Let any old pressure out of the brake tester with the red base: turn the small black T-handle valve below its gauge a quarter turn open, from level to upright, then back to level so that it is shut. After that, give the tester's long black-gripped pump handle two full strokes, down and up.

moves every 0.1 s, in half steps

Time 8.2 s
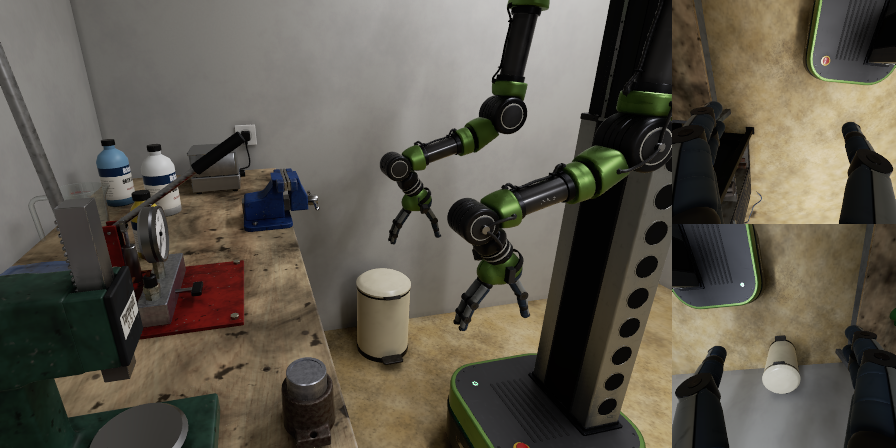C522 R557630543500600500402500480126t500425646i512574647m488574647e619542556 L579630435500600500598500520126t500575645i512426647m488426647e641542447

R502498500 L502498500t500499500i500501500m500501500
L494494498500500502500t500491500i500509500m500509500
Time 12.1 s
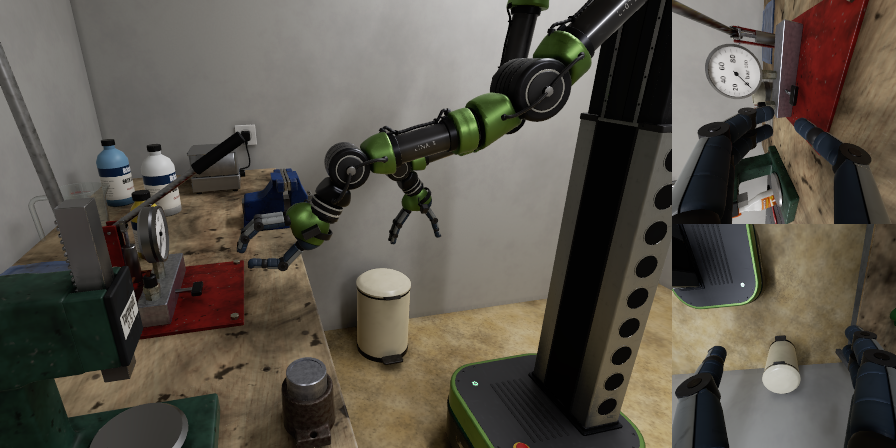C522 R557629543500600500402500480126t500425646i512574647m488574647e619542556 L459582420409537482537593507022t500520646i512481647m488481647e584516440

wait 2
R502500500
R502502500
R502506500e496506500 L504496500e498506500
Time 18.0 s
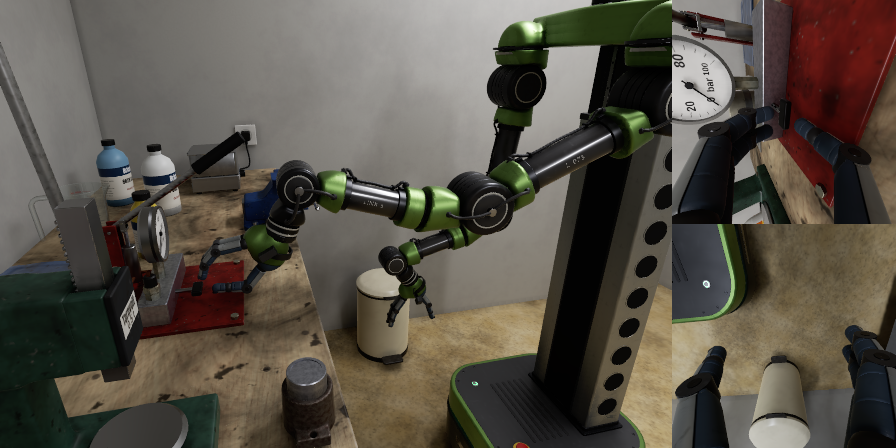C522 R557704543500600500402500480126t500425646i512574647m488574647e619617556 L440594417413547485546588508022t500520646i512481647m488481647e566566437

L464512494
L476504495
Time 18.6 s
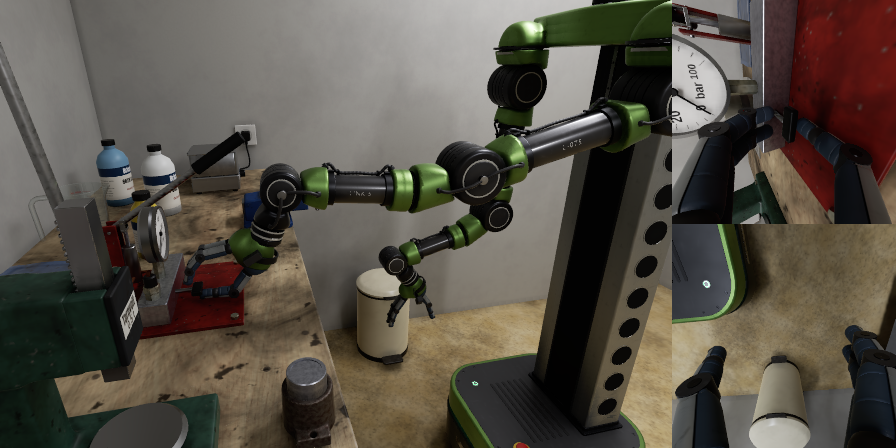C522 R557704543500600500402500480126t500425646i512574647m488574647e619617556 L435595416414548486548587508024t500522646i512481647m488481647e560551436

hold
Lt500497499
hold
Lt500498500i500504500m500504500
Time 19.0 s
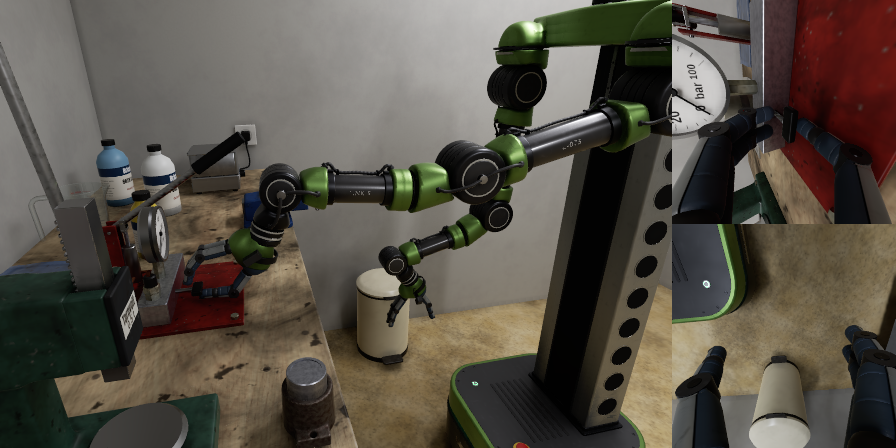C522 R557704543500600500402500480126t500425646i512574647m488574647e619617556 L434595416414549486548587508023t500522646i512481647m488481647e560551436

L502500498t500499500i500505500m500505500
L502500498502498502500i500505500m500505500
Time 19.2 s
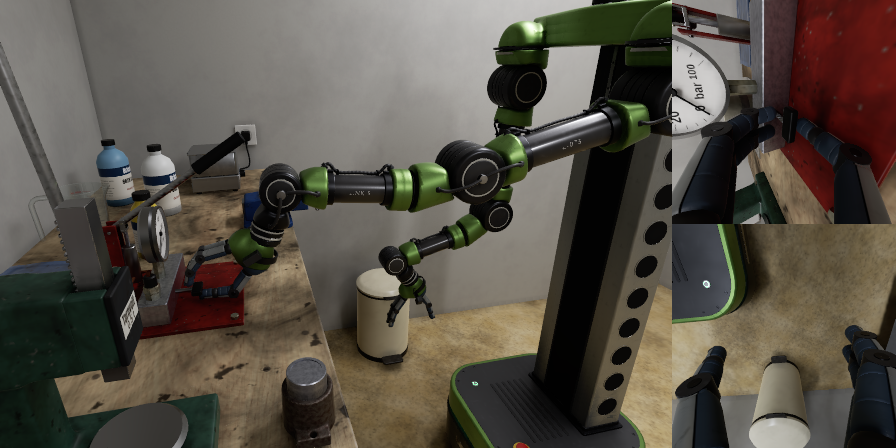C522 R557704543500600500402500480126t500425646i512574647m488574647e619617556 L434595416414549486548587508020t500522646i512484647m488484647e560550436

L502500498504498502500i500505500m500505500
L502500498508496504500i500505500m500505500
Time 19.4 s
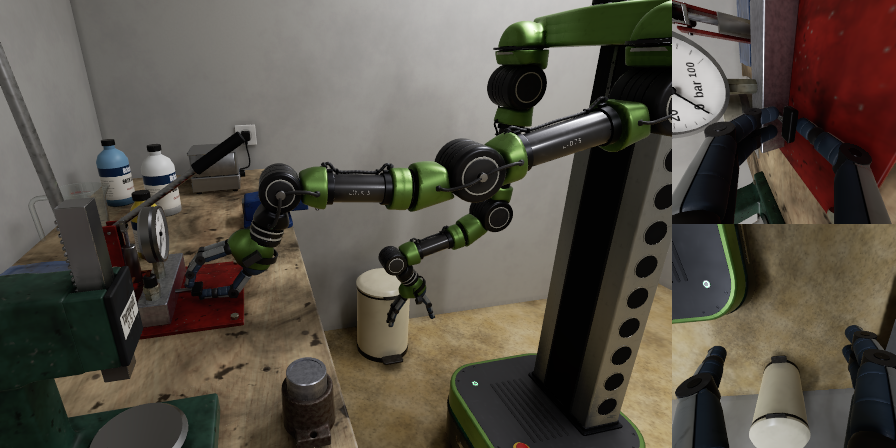C522 R557704543500600500402500480126t500425646i512574647m488574647e619617556 L434595416414549486548587509018t500522646i512487647m488487647e560550435

L502500498518488505500i500505500m500505500
L502500498530478508500i500506500m500506500
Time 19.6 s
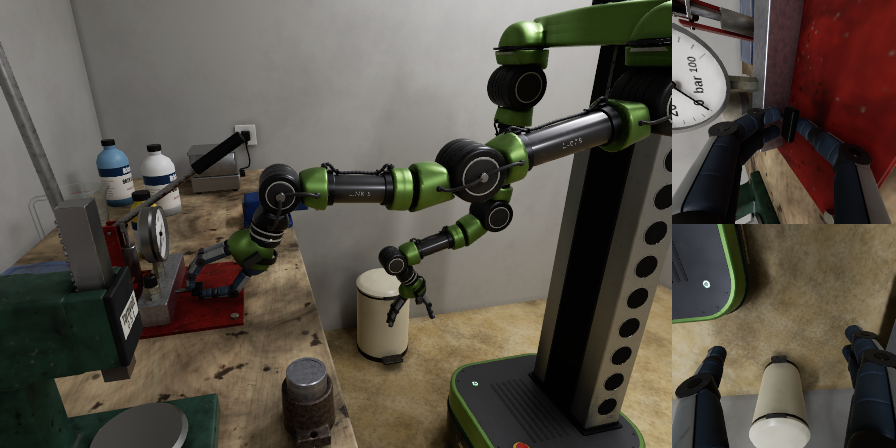C522 R557704543500600500402500480126t500425646i512574647m488574647e619617556 L434595416414549485547587516015t500521646i512489647m488489647e560550435

L504502498547466516500i500506500m500506500
L504502498559458521500i500506500m500506500
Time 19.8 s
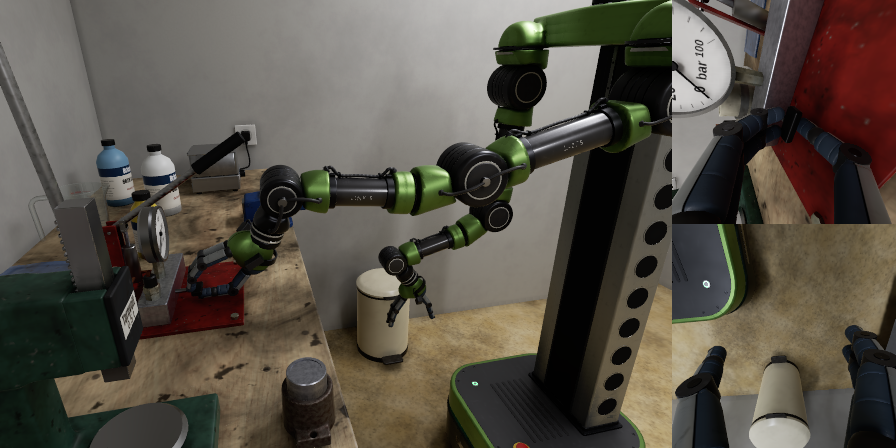C522 R557704543500600500402500480126t500425646i512574647m488574647e619617556 L434595415414547483540585533013t500522646i512493647m488490648e560551434

L506504498567456525500t500489496i500506497m500507496
L506504498569456526500t500480492i500511494m500515492
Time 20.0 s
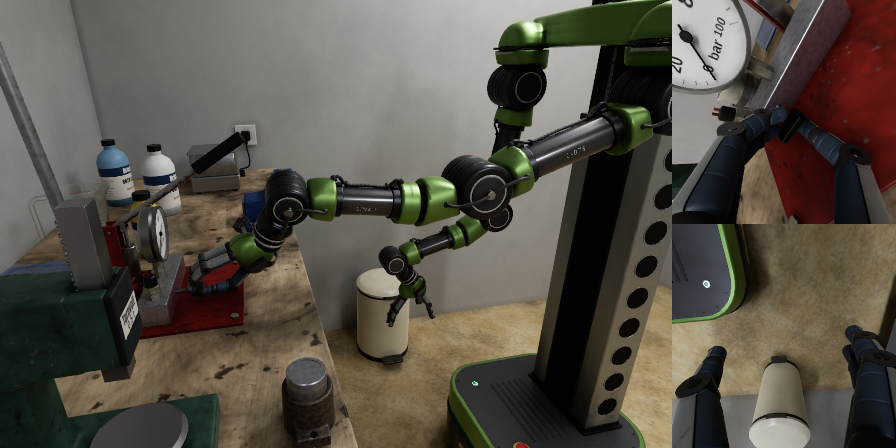C522 R557704543500600500402500480126t500425646i512574647m488574647e619617556 L434595416413545481529579554012t500522646i512496646m488488648e563557433

L508506498572458528500t500472487i500515491m500523488
L508504496572458530500t500475488m500526487
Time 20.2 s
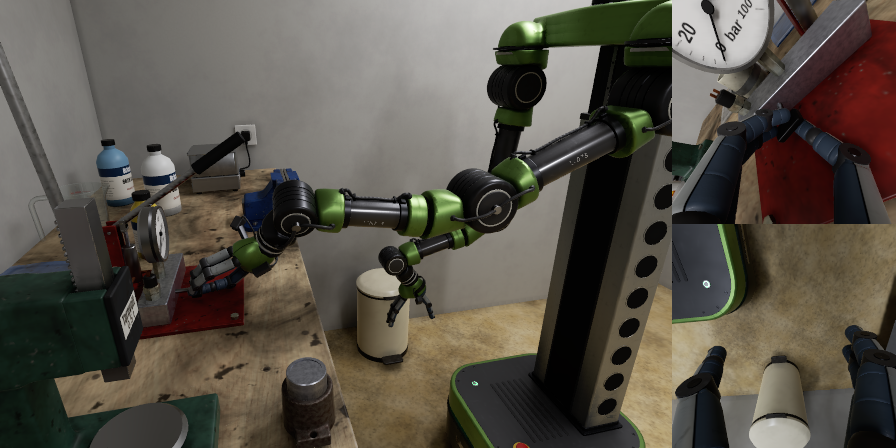C522 R557705543500600500402500480126t500425646i512574647m488574647e619617556 L434596415412541479514568572008t500518645i512498644m488487648e565563432

L508502496574462530500m500527486
L508502496574464530500t500478490
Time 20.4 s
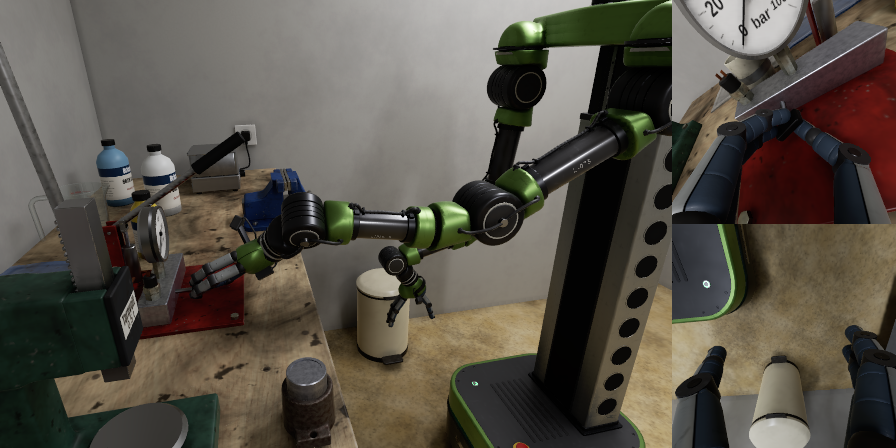C522 R557704543500600500402500480126t500425646i512574647m488574647e619617556 L435596415410538477500552586007t500518644i512498644m488487648e569569432

L506502496576470528500m500527486
L506502496575472524500
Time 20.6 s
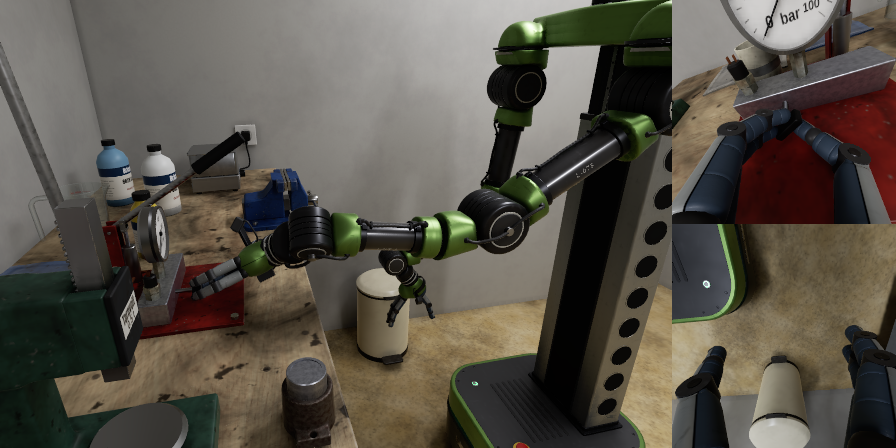C522 R557704543500600500402500480126t500425646i512574647m488574647e619617556 L435596415409535477489531594007t500517644i512499644m488487648e571573431

L506502496577474520500
L506500498577474518500
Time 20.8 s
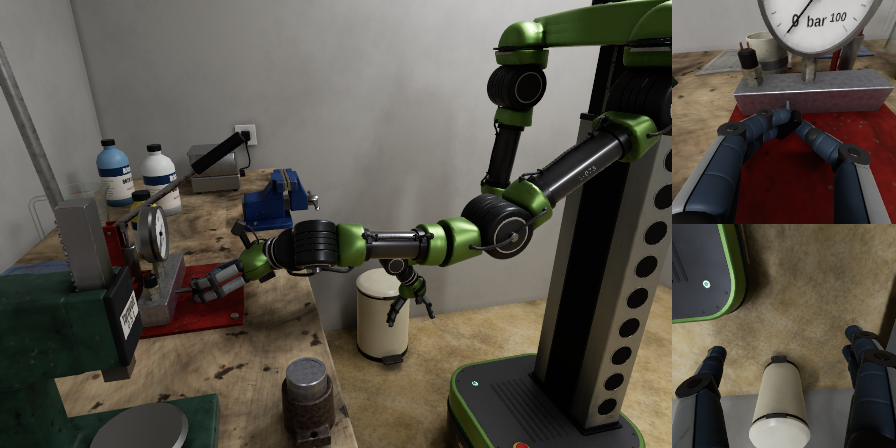C522 R557704543500600500402500480126t500425646i512574647m488574647e619617556 L435597415409535479480509598007t500517644i512499644m488487648e573576431

L506500498579474514500
L504500498577474512500t500479491m500528485
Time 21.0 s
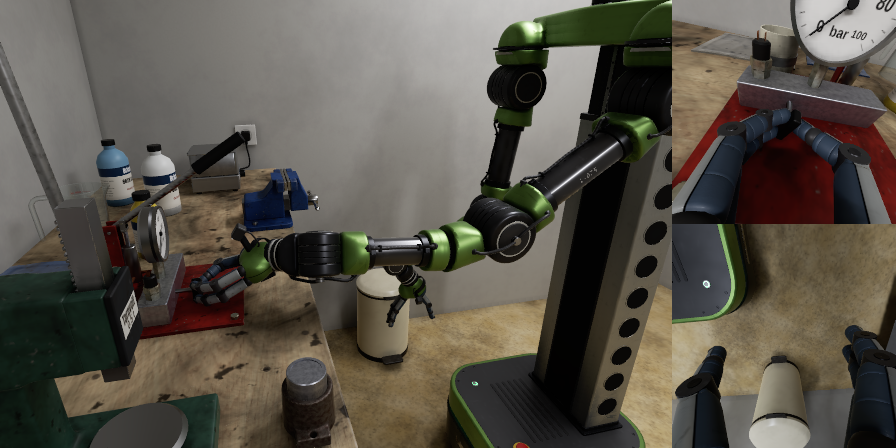C522 R557705543500600500402500480126t500425646i512574647m488574647e619617556 L435597415409536480473486595006t500517644i512499644m488487648e575578430

L504498498571476508500
L504498498560480507500
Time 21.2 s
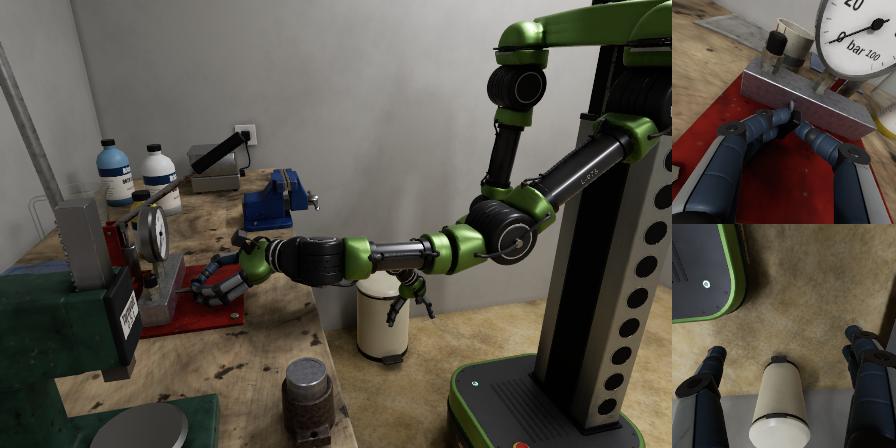C522 R557704543500600500402500480126t500425646i512574647m488574647e619617556 L435597415409537481469470590006t500517643i512499644m488487648e576579431

L504498498540486504500
Lt500480492m500526487
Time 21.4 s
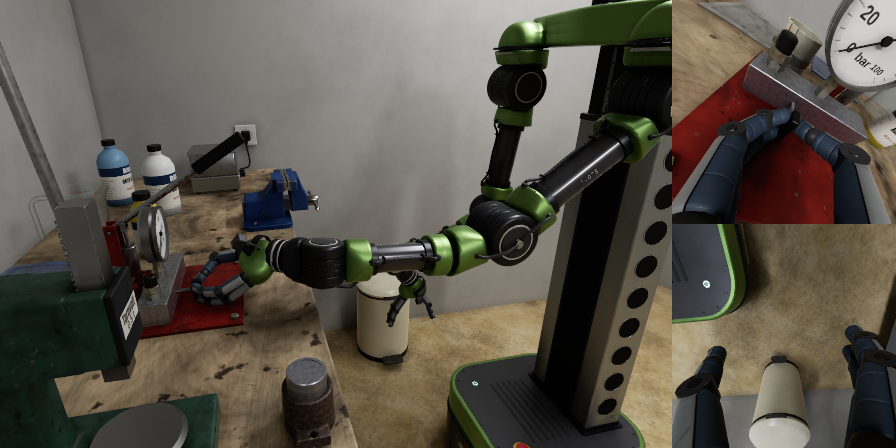C522 R557704543500600500402500480126t500425646i512574647m488574647e619617556 L435597415410539482465457584006t500517644i512499644m488488648e576580431

hold
hold
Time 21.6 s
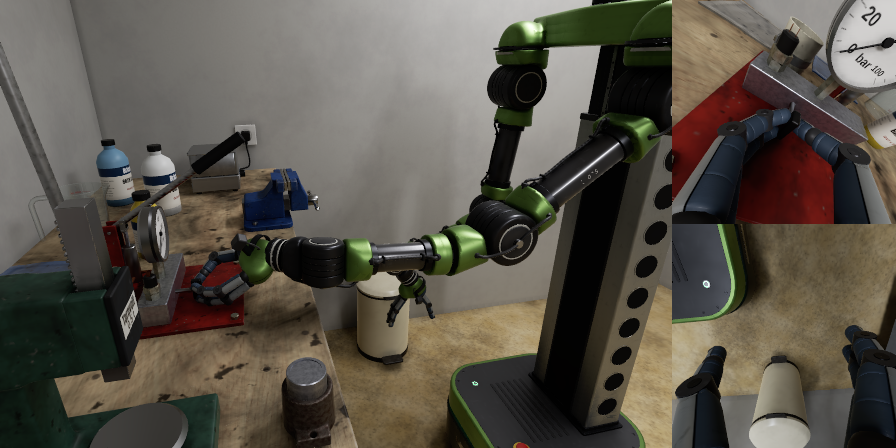C522 R557704543500600500402500480126t500425646i512574647m488574647e619617556 L435597415410539482465457583006t500517644i512499644m488488648e576579431

L504500498492502500500
L504500498476508499500
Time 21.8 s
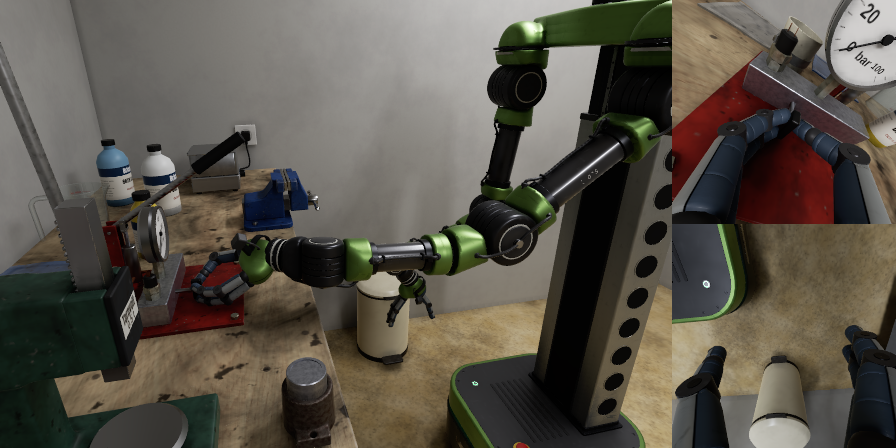C522 R557704543500600500402500480126t500425646i512574647m488574647e619617556 L435597415410539482465459584006t500517644i512499644m488488648e576579431

L502498498456516496500i500511494m500526485
L502498498440520495500m500527484
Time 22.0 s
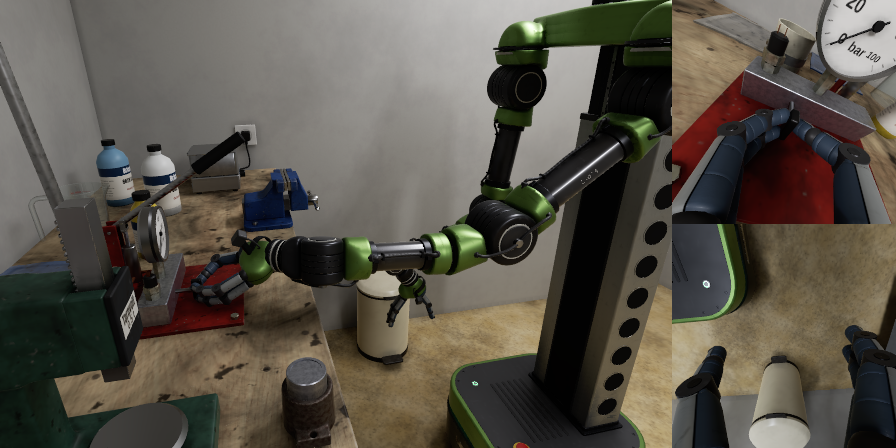C522 R557705543500600500402500480126t500425646i512574647m488574647e619617556 L435597415409538481469469590005t500517644i512498644m488490647e576579431

L502498498429522492500
L502498500427522488500i500514492m500522487
